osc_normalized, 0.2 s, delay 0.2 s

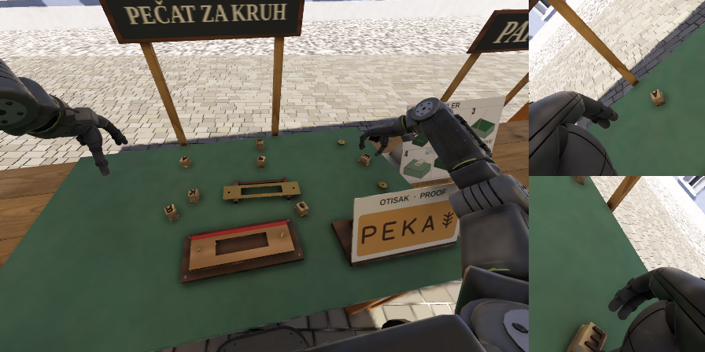R 597 -494 66, 0 0 -100, 86 50 0, 41, tips 13 13 105, 20 67 105, 5 67 105, -8 34 55, -18 32 50. L 501 242 240, 0 0 -100, -100 0 0, 81, tips 13 11 103, 20 -89 104, 5 -90 105, -8 -33 56, -18 -32 50. Base. Camera 132 -16 505, 68 -13 -73, -19 -98 0

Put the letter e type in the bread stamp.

[0.000, 0.004, -0.054, 0.000, 0.000, 0.000, 0.00, 0.000, 0.013, 0.000, 0.000, -0.012, 0.000, 0.000, -0.006, 0.000, 0.000, 0.000, 0.000, 0.000, 0.000, 0.000, 0.000, 0.000, 0.000, 0.000, 0.000, 0.000, -1.00, 0.000, 0.000, 0.000, 0.000, 0.000, 0.000, 0.000, 0.000, 0.000, 0.000, 0.000, 0.000, 0.000, 0.000, 0.000, 0.000, 0.000, 0.000]
